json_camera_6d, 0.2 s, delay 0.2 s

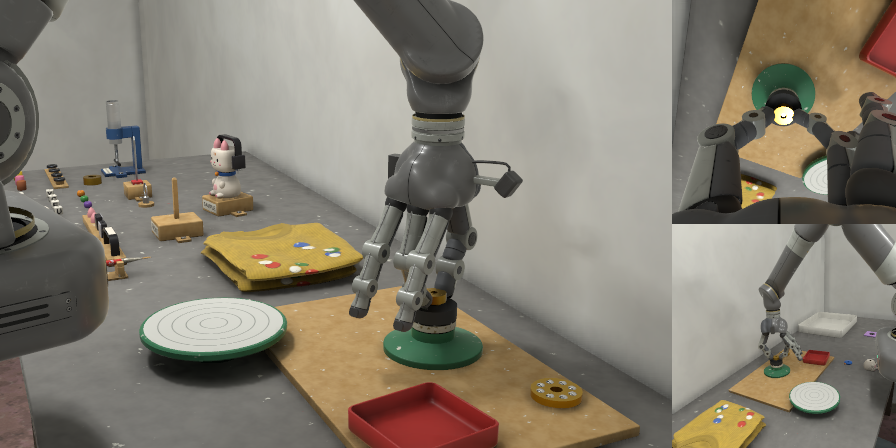R 116 74 1035, 0 96 28, -64 22 -74, 22, tips 0 -25 175, 30 104 172, 0 21 177, -30 104 172. Camera 453, -1 -96 -28
{"arm": {"position": [0.116, 0.074, 1.035], "rotation": [0.771, 0.172, -0.613, -0.637, 0.215, -0.741], "gripper": 0.022, "thumb": [0.000, -0.025, 0.175], "index": [0.030, 0.104, 0.172], "middle": [0.000, 0.021, 0.177], "ring": [-0.030, 0.104, 0.172]}}

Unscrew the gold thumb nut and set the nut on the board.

{"arm": {"position": [0.117, 0.074, 1.034], "rotation": [0.970, -0.075, 0.231, 0.243, 0.263, -0.934], "gripper": 0.008, "thumb": [0.000, 0.000, 0.165], "index": [0.030, 0.094, 0.177], "middle": [0.000, -0.014, 0.159], "ring": [-0.030, 0.095, 0.177]}}
